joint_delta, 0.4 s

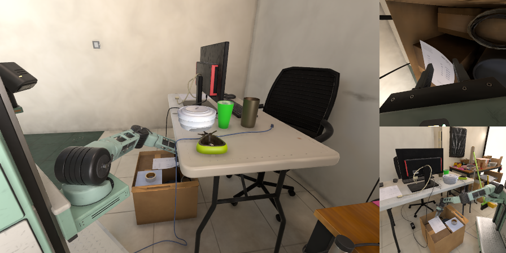R joints -33 99 -62 68 -51 -75 -27, 874 39 338, 28 58 -77, -33 -69 -64, 48. Torso joints 332. Camera 48 -653 1082, 75 54 -38, 59 -81 2

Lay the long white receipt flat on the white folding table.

R502500500497499500502452
